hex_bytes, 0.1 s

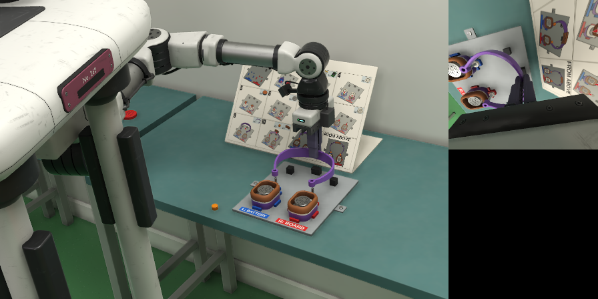R 133 742 1258, 0 100 -1, 58 1 82, 4. Base. Camera 1546, -5 49 87, 99 10 0

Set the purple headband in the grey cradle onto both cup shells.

80080180F800800800FFF800800800
